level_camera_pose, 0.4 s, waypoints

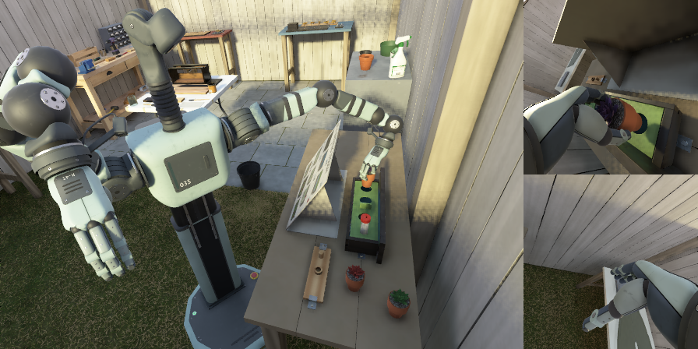R -243 298 271, 0 100 0, 54 0 -84, 81, tips 13 -10 103, 18 89 104, 3 90 105, -11 90 102. L 332 712 887, -2 100 0, 75 1 67, 47, tips 13 -9 104, 20 -70 106, 5 -68 105, -8 -36 47. Base. Camera 1693, -7 60 80, 99 12 0
R439574318500600500554500416081t500500500i500500500m500500500r500500500 L583678472498600500575501567047t500500500i500500500m500500500r500500500 B500500500

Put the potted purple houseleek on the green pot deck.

L583683472498600501574500567033t501488499i499506500m500507499
